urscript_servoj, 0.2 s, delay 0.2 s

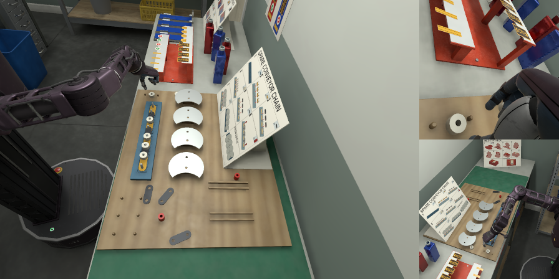R joints 105 14 -105 90 74 -56 55, 551 80 907, 0 -2 -100, 87 49 -1, 23, tips 13 15 105, 13 64 106, 5 37 62, -8 33 56, -17 33 50. Torso joints 544. Base. Camera 500 -714 1527, 27 56 -78, 95 -31 11
servoj([1.8295, 0.2520, -1.8248, 1.5737, 1.2936, -0.9735, 0.9652])
rq_move(183)
set_thumb([0.013, 0.015, 0.105])
set_index([0.013, 0.064, 0.106])
set_middle([0.005, 0.037, 0.062])
set_ring([-0.008, 0.033, 0.056])
set_little([-0.017, 0.033, 0.050])
set_torso([0.544])
set_base([0.000, 0.000, 0.0000])

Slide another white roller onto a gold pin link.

servoj([1.8123, 0.2243, -1.8188, 1.5407, 1.2841, -0.9633, 0.9720])
set_thumb([0.012, 0.014, 0.105])
set_index([0.012, 0.064, 0.106])
set_base([0.000, 0.000, 0.0001])
